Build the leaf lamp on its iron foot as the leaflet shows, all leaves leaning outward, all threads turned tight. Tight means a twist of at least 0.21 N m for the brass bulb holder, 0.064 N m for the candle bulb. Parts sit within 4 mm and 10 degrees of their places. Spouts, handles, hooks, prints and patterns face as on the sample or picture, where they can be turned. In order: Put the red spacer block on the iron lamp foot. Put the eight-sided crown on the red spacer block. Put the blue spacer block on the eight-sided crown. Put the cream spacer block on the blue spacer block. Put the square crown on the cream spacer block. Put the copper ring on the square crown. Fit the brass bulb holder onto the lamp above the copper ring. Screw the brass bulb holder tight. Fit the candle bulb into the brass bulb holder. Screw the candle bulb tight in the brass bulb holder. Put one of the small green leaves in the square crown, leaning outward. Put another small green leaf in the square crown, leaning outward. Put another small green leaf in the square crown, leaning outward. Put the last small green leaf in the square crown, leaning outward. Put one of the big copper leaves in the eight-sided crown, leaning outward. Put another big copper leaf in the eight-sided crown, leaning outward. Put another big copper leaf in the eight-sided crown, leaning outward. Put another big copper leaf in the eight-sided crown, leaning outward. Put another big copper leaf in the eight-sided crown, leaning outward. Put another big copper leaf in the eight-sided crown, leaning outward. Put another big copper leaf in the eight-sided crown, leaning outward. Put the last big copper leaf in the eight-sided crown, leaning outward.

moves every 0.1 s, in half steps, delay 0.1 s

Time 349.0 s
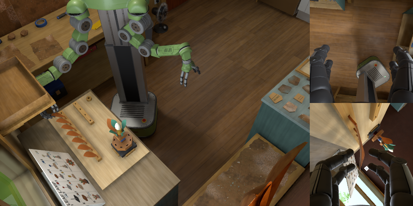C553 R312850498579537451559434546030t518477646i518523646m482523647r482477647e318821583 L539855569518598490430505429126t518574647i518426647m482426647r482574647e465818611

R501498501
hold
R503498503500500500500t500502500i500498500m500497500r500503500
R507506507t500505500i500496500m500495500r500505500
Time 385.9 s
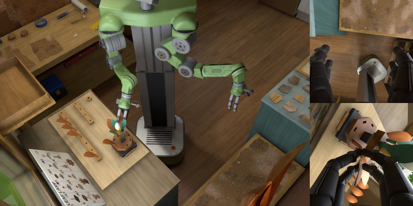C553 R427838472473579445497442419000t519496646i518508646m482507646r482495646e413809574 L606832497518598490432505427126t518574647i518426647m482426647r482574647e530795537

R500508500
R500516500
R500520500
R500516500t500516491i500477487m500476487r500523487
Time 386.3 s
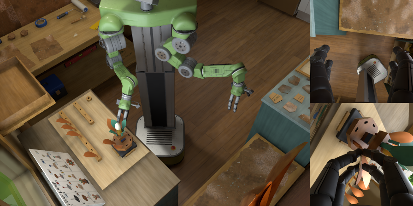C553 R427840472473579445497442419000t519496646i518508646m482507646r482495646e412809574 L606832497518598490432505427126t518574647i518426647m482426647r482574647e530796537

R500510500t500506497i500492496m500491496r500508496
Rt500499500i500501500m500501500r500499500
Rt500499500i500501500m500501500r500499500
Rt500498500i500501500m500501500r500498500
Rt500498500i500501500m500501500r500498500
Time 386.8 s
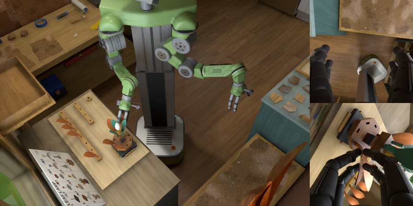C553 R427841472473579445497442419001t519493646i518511646m482510647r482493646e412809574 L606832497518598490432505427126t518574647i518426647m482426647r482574647e530796537

Rt500493500i500505500m500505500r500493500
R499500501t500491500i500508500m500508500r500492500
Ri500506500m500505500
Ri500502500
hold
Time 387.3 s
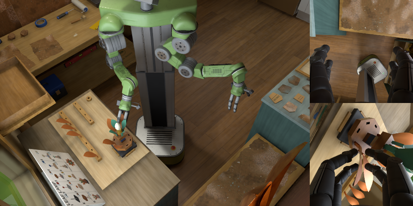C553 R427841472473579445497442419016t519485646i518517646m482516647r482486646e412809574 L606832497518598490432505427126t518574647i518426647m482426647r482574647e530796537

hold
R501480516501502501500e492502497
R503458534503504506500t500497500i500503500m500504500r500496500e483508492 Le500500500
R500440551506508508500t500493500i500507500m500507500r500493500e476510485 Le500498500
R495432557509510511500r500493500e481510473 Le500496500
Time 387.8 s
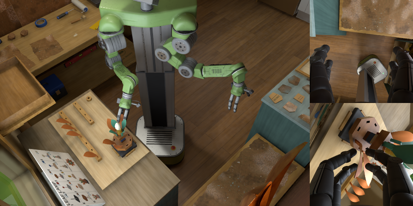C553 R428838475471579446497443418018t519483646i518517646m482516647r482484646e410810574 L606832497518598490432505427126t518574647i518426647m482426647r482574647e531796537

R482428547511514514500e501504465
R465426524514516517500e527494459 Le499500501
R449430486514520520500
R438438452514522520500
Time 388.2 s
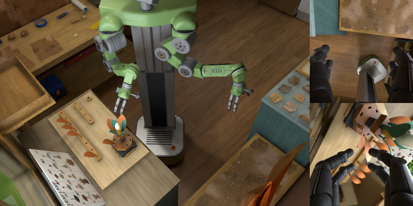C553 R424823484460579454495448415030t519477646i518523646m482523647r482477646e410810568 L606832497518598490432505427126t518574647i518426647m482426647r482574647e530795537

R433450425517524520500
R433462411520524517500
R434482404521526513500
R434500404523528506500
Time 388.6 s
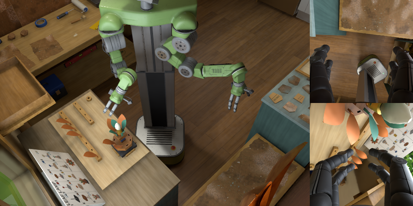C553 R411813472444578471487457410031t519477646i518523646m482523647r482477647e424808550 L606832497518598490432505427126t518574647i518426647m482426647r482574647e530795537

R430520417523528494500
R426534432521526487500
R425548451520522480500
R426554466518520476500
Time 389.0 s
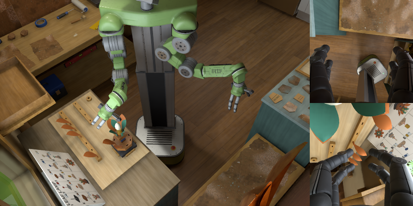C553 R397817455442582497468474409031t519477646i518523646m482523647r482477647e427800526 L606832497518598490432505427126t518574647i518426647m482426647r482574647e530795537

R429562478518520473500
R433566482520518472500
R436570485520518472500
R439572488518518470500
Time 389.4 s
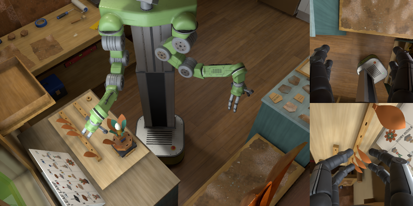C553 R383829450459589517452495412031t519477646i518523646m482523647r482477647e420795512 L606832497518598490432505427126t518574647i518426647m482426647r482574647e530795537

R443576492517520472500
R445576493517518472500
R452576495517516472500
R459572496517516474500
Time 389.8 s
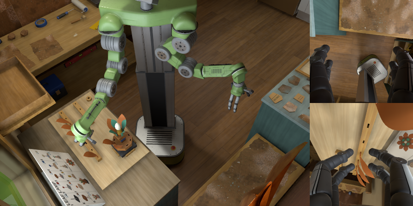C553 R372844448481592534442517421031t519477646i518523646m482523647r482477647e409792499 L606832497518598490432505427126t518574647i518426647m482426647r482574647e530795537

R470560499513514479500
R483544500508510483500
R494524503
R500506503500502497500
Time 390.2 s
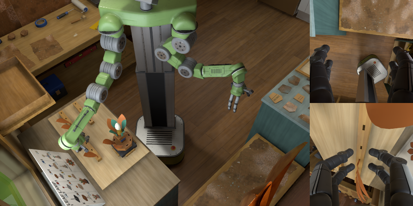C553 R366857447499589545439535429031t519477646i518523646m482523647r482477647e399788488 L606832497518598490432505427126t518574647i518426647m482426647r482574647e530795537

hold
hold
hold
hold
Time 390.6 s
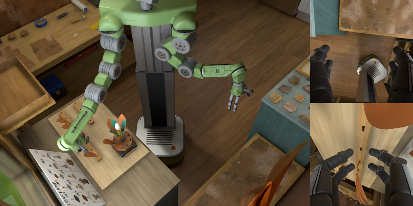C553 R366858447501589545438536430031t519477646i518523646m482523647r482477647e398788488 L606832497518598490432505427126t518574647i518426647m482426647r482574647e530795537

R499500504
R493500510 B501500503
R487498518500502500500 B502501506
R482498524500504500500 B503502510
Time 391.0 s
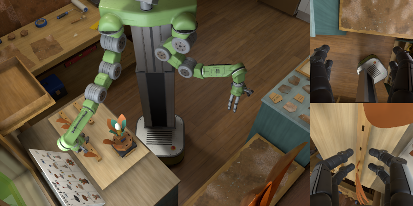C553 R365858448501589545439536430031t519477646i518523646m482523647r482477647e398788488 L606832497518598491432505427126t518574647i518426647m482426647r482574647e530795537

R479498530500506500500 B504502512
R475498537500506500500 B505502515
R468498541500508500500 B506502517
R462500547500508500500 B507503520
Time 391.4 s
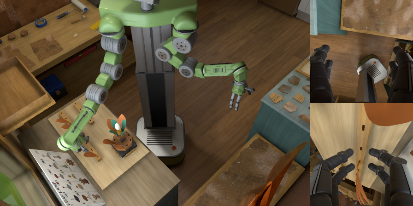C553 R365858448501589545438536430031t519477646i518523646m482523647r482477647e399789488 L609832500518598491434505425126t518574647i518426647m482426647r482574647e532795538

R461500551500508500500 B507503522
R459498555501508501500 B507504523
R458498557501510501500 B507504523
R456498558500510500500 B508504524
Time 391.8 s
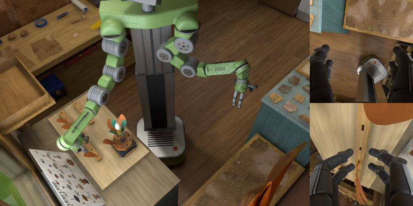C553 R365858448501589545439536430031t519477646i518523646m482523647r482477647e402791487 L613832505519598492439506421126t518574647i518426647m482426647r482574647e534795538

R458498557500510500500 B508503524
R458498554500510500500 B508503524
R458500554501510501500 B508504523
R459500553501508501500 B507504522
